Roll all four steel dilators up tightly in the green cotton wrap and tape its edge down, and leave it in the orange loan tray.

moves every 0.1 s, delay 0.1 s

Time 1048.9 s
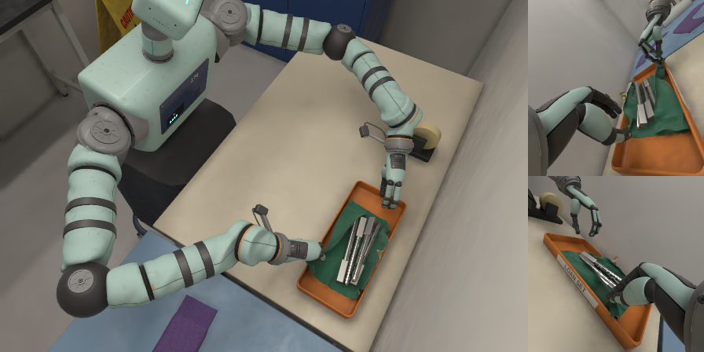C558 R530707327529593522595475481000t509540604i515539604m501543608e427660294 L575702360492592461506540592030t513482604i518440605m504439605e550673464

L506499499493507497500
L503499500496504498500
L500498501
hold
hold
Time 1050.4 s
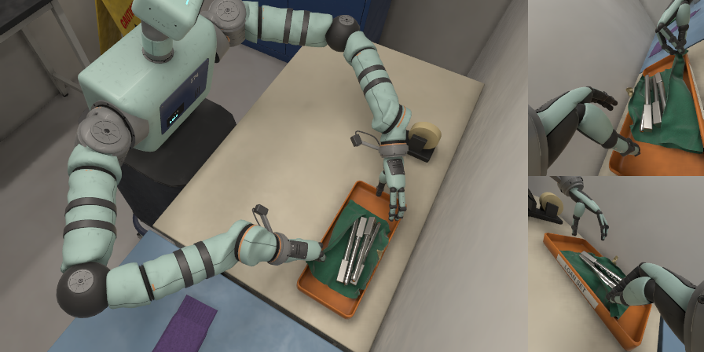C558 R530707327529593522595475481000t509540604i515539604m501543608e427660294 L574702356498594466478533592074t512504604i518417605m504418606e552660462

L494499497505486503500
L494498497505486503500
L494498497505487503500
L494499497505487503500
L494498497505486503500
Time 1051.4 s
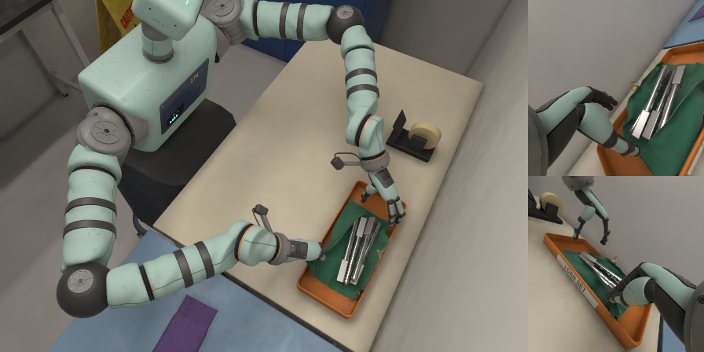C558 R530707327529593522595475481000t509540604i515539604m501543608e427660294 L569703352500599483434512574074t512504604i518417605m504417606e549648450

L495499497506487503500
L495500497505488503500
L495499497504488502500
L495500497504489502500
L494503497504490502500
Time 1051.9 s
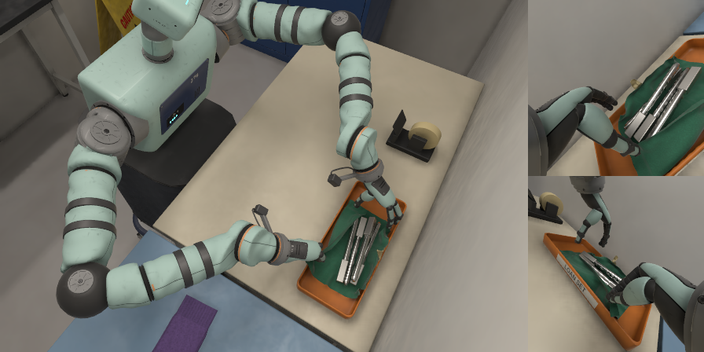C558 R530707327529593522595475481000t509540604i515539604m501543608e427660294 L567703350497600492417502556074t512504604i518417605m504417606e545645441

L494506497504491502500
L494510496
L495513497501498500500
L497513500
L499510501
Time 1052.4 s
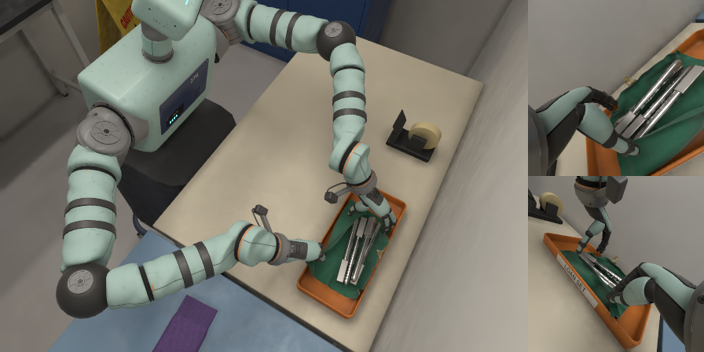C558 R530707327529593522595475481000t509540604i515539604m501543608e427660294 L564708347494600497411496545074t512504604i518417605m504417606e542647433

L499509501
L499509501
L499509502
L500509502
hold
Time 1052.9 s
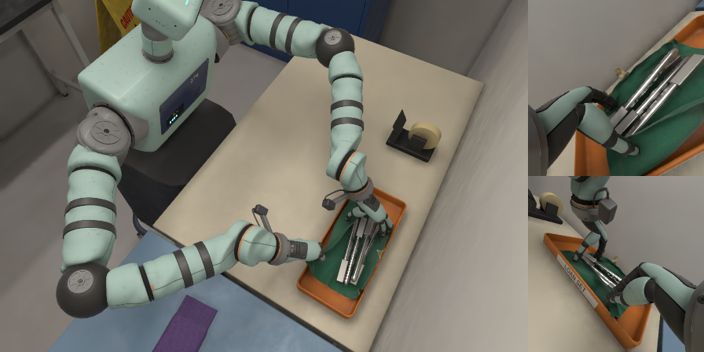C558 R530707327529593522595475481000t509540604i515539604m501543608e427660294 L564715347494600497411496545074t512504604i518417605m504417606e542651432

hold
hold
L499499501
Lt500497500i500503500m500502500
Lt500495500i500508500m500508500
L500498502i500506500m500510500
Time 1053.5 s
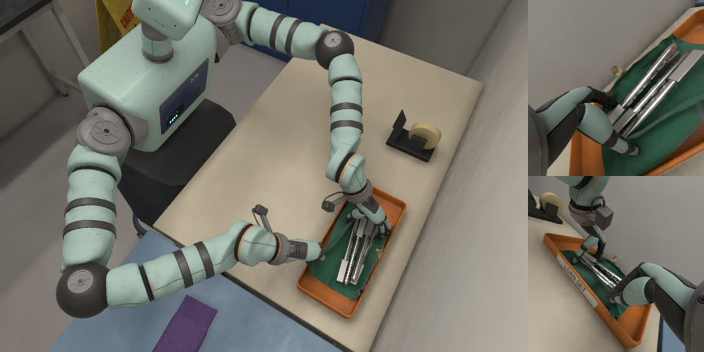C558 R530707327529593522595475481000t509540604i515539604m501543608e427660294 L564716347495600497411496545071t512502605i518419605m504418606e542651432

Lt500495500i500504500m500504500
Lt500495500i500498500
Lt500495500i500497500
Lt500497500i500503500m500502499
Lt500493500i500507500m500504499
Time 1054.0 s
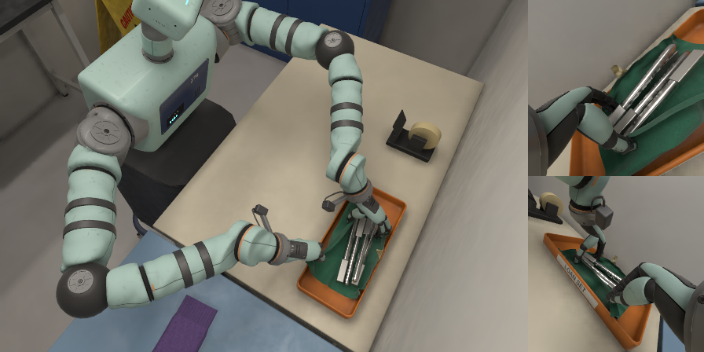C558 R530707327529593522595475481000t509540604i515539604m501543608e427660294 L564716347494600497411496545062t513497604i518422605m504423606e542651432

Lt501488500i500511500m500506499
Lt500490500i500508500m500505500
Lt500494500i500505500
L500499501t500504500i500498500m500499501
Lt500506500i500497500
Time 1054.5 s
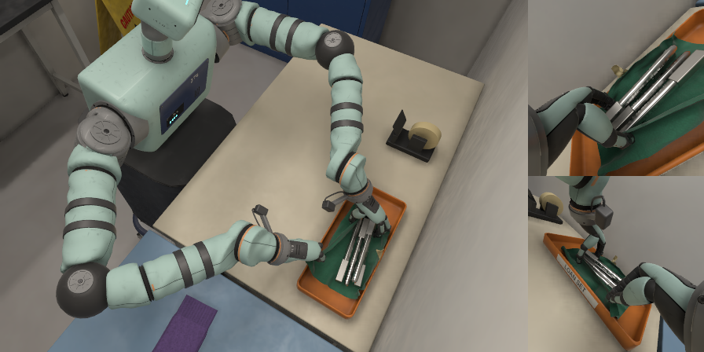C558 R530707327529593522595475481000t509540604i515539604m501543608e427660294 L564716347494600497411496545047t513489605i518430605m504429605e542651432

L500498501t500506500i500497500
Lt500502500i500499500
hold
hold
L500497502t500504500i500496500m500496500
L500494501t500510500i500490500m500490500
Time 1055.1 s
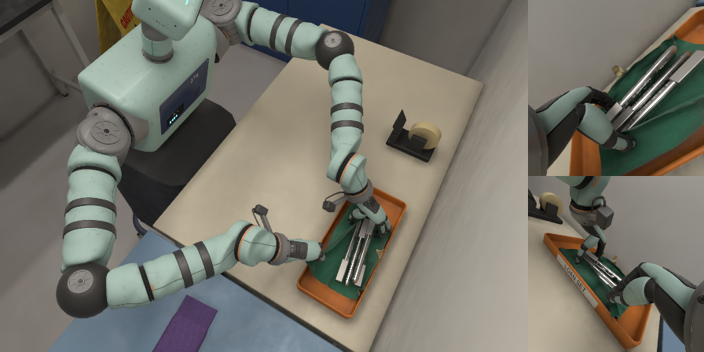C558 R530707327529593522595475481000t509540604i515539604m501543608e427660294 L564716347494600497411496545055t513495605i518427605m504427606e542652432

L499489502t500514499i500486499m500485499
L497484503t500513499i500488499m500487500
L496482502499501498500i500493499
L495482501499503495500i500497499
L495484500498505493500
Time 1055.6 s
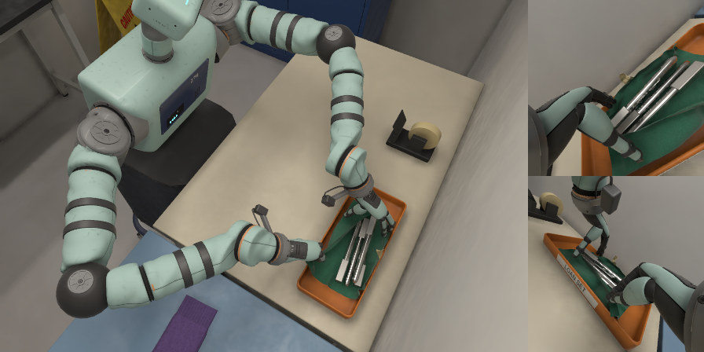C558 R530707327529593522595475481000t509540604i515539604m501543608e427660294 L563709347498600497412500547081t513510603i518411604m504411606e542647433

L496486499498506491500
L496488499498507490500
L495489499497508489500
L495489499497508489500
L496489498497507489500
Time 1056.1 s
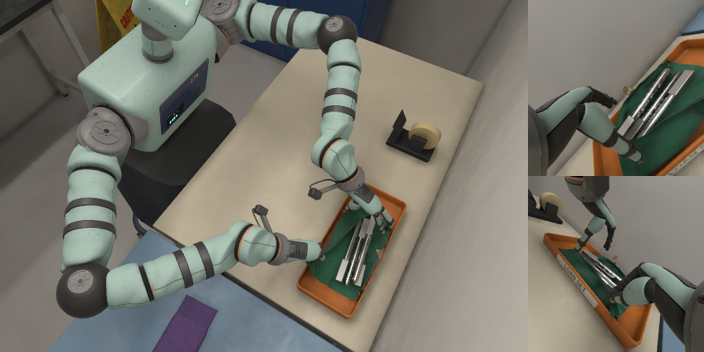C558 R530707327529593522595475481000t509540604i515539604m501543608e427660294 L561702345517598491421519558081t513511603i518414605m504411606e542643436

L496490497497507490500
L496490495497508490500
L495491493497510491500
L496492492497510492500e500501500
L496493489497511493500e499501498
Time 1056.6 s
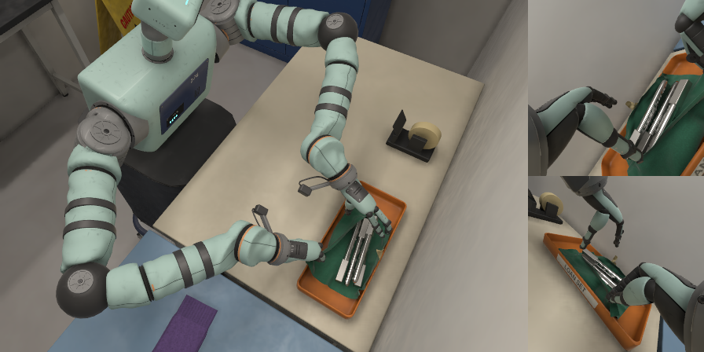C558 R530707327529593522595475481000t509540604i515539604m501543608e427660294 L560698341532593482436535569081t513511603i518414605m504411606e543643436

L496494486497512494500
L497496483498512496500
L498497481498513497500
L498498480498513497500
L497498480498513498500
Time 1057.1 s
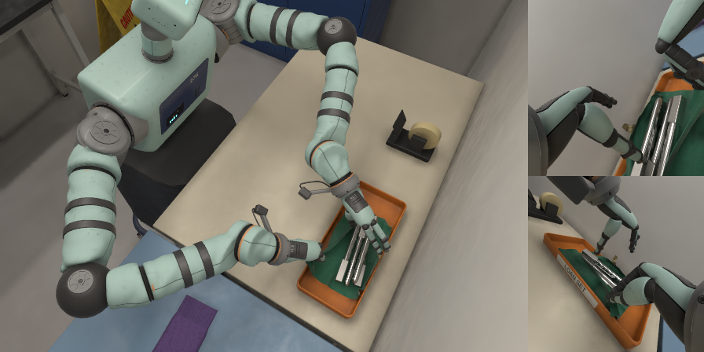C558 R530707327529593522595475481000t509540604i515539604m501543608e427660294 L559696332534590472455542579081t513511603i518414605m504411606e542644434

L497497480498513498500
L498497480497513498500
L498498480498513498500
L498498480498513498500
L498498480498513498500
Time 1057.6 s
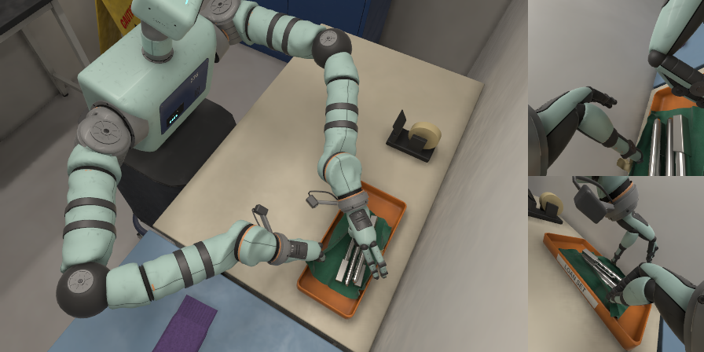C558 R530707327529593522595475481000t509540604i515539604m501543608e427660294 L558696319530588462477545586081t513511603i518414605m504411606e539648428

L498499480498513498500
L499502480498512498500
L501506482498511498500
L503511486498507498500
L504515492e482525481
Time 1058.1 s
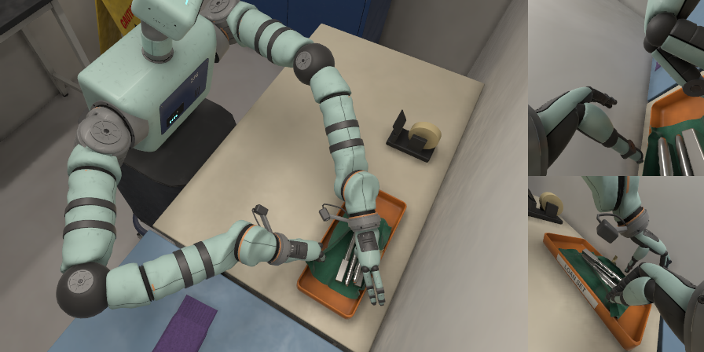C558 R530707327529593522595475481000t509540604i515539604m501543608e427660294 L558699307524585454499548588081t513511603i518414605m504411606e528647415

L503517498499501500500e492527491
L501513501e496522495
L500506502
L499501503
L498499504
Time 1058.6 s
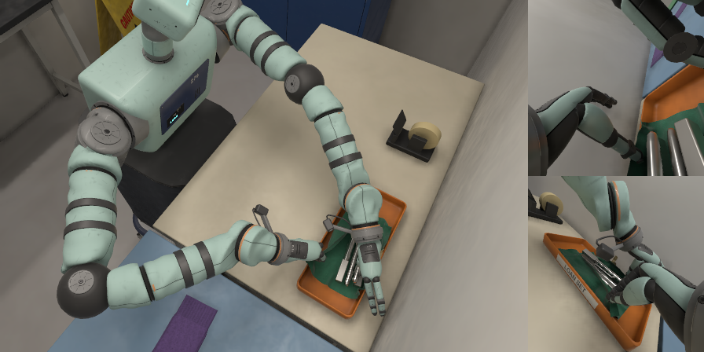C558 R530707327529593522595475481000t509540604i515539604m501543608e427660294 L560706305523585452501549587081t513511603i518414605m504411606e523656410

hold
hold
hold
hold
L498501504
L498505504
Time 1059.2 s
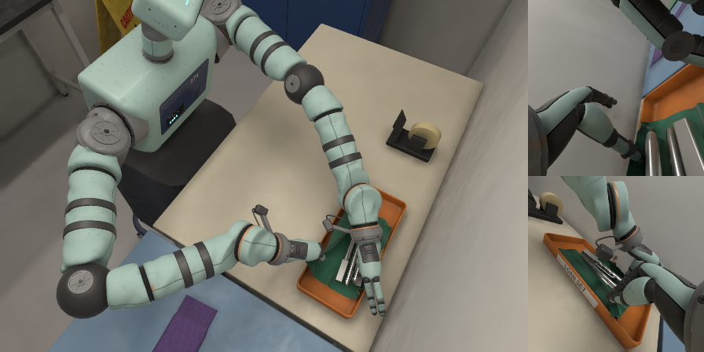C558 R530707327529593522595475481000t509540604i515539604m501543608e427660294 L560706305523585452501549587081t513511603i518414605m504411606e523657410

L497505505
L495503505
L494501506
L493500506
L494499505
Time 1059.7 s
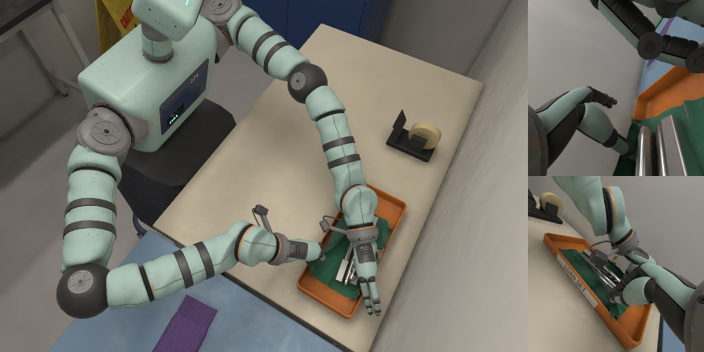C558 R530707327529593522595475481000t509540604i515539604m501543608e427660294 L559709306523585452501549587081t512510603i518414605m504411606e525658411

L494498505t501500500
L495498505
hold
hold
hold
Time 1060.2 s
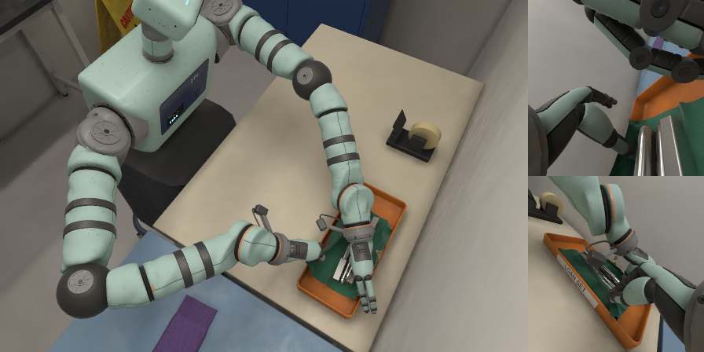C558 R530707327529593522595475481000t509540604i515539604m501543608e427660294 L557709306523585452501549587081t512509603i518414605m504411606e528658414

Lt502502500
hold
L498498505
hold
L498499504
Lt501502499
hold
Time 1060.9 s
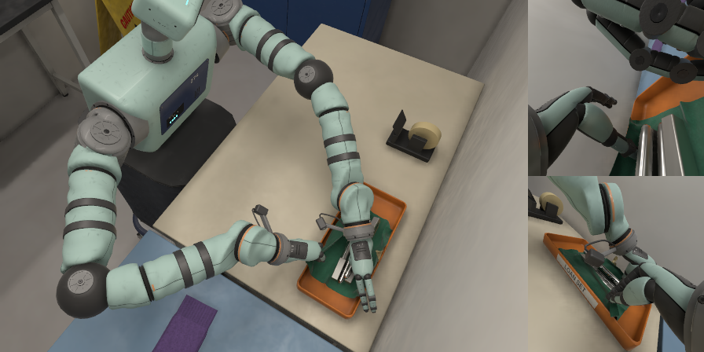C558 R530707327529593522595475481000t509540604i515539604m501543608e427660294 L557709307523585452501549587081t513510603i518414605m504411606e529658415

Lt500502499
Lt500502499
Lt501502499
hold
hold
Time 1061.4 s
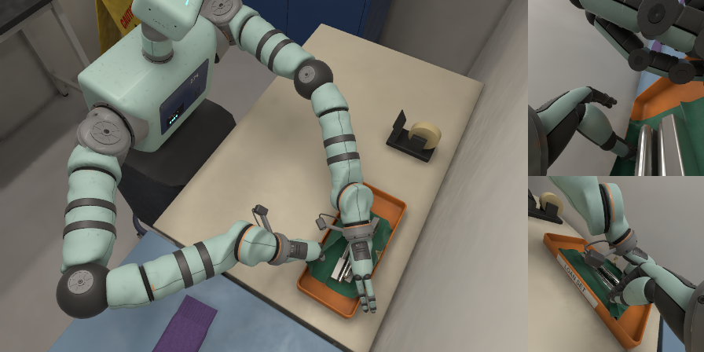C558 R530707327529593522595475481000t509540604i515539604m501543608e427660294 L557709307523585452501549587081t513511603i518414605m504411606e529658415

Lt501501499
Lt500500499
Lt499499500
Lt501499500
Lt500499500
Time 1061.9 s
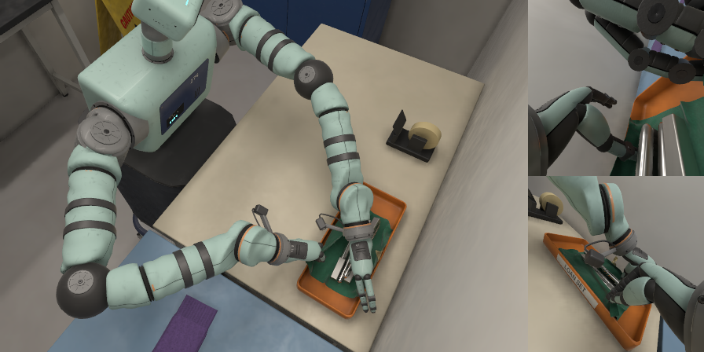C558 R530707327529593522595475481000t509540604i515539604m501543608e427660294 L557709307523585452501549587081t513511602i518414605m504411606e529658415

Lt498500501
Lt499500501
Lt499501501
Lt503501500
Lt505502499
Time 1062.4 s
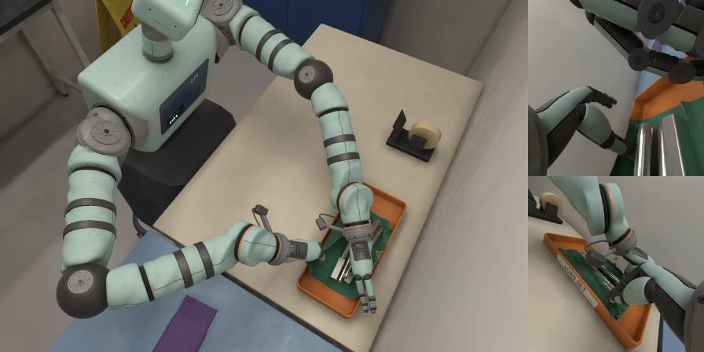C558 R530707327529593522595475481000t509540604i515539604m501543608e427660294 L557709307523585452501549587081t512510603i518414605m504411606e529658415

Lt503501499
Lt503502499
hold
hold
Lt502501499
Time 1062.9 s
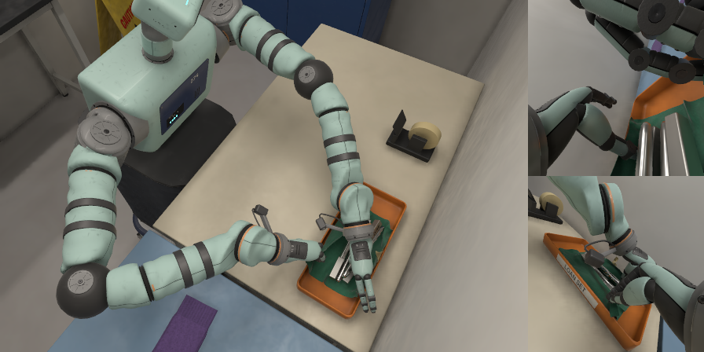C558 R530707327529593522595475481000t509540604i515539604m501543608e427660294 L557709307523585452501549587081t515510603i518413605m504411606e529658415

Lt501501499
Lt500501499
Lt499501499
Lt501501499
Lt498498501i499500500
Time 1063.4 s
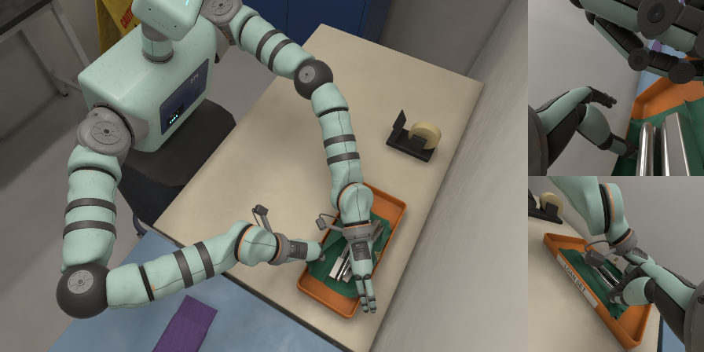C558 R530707327529593522595475481000t509540604i515539604m501543608e427660294 L557709307523585452501549587081t515511602i518413605m504411606e529658415

L500494503t499489503i500506500m500506499
L501487502t498484503i500511500m500511499
L501481504500499500500t499485502i500511500m500511500
L499476507500497500500t499490500i500511499m500512500
L498479512501494501500t499493500i500512500m500512500
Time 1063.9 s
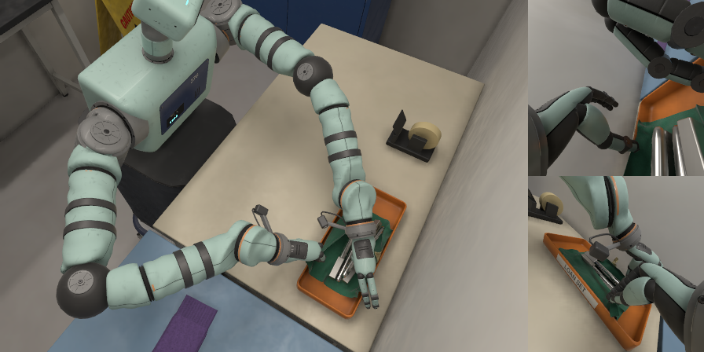C558 R530707327529593522595475481000t509540604i515539604m501543608e427660294 L558705307523585453500549587064t513498605i518423605m504420605e529654415

L498487518502491502500t500492500i500512500m500512500
L498492521502489503500t500494500i500506500m500511500
L499495521502488503500i500504500m500505500
L499496520502487502500t500497500m500504500
L498496520502487502500t500497500
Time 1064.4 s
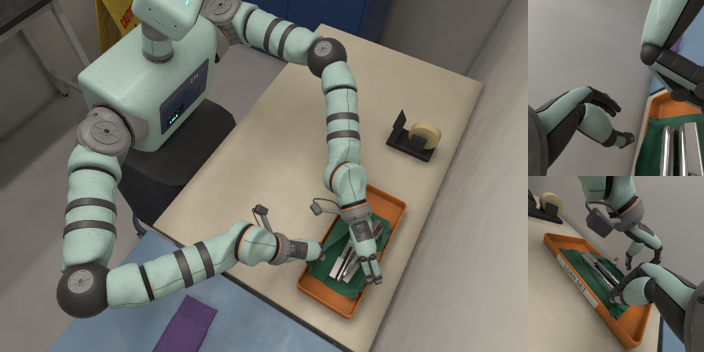C558 R530707327529593522595475481000t509540604i515539604m501543608e427660294 L557698315528587460483546587039t513488605i518436605m504436605e537650425

L499495521501487502500t500497500i500502500
L500496521502487503500t501487498i500509499m500505499
L500497520502487503500t500497500i500502500m500501500
L500497519502488502500t500501500i500498500m500499500e501493503
L500497518503488503500
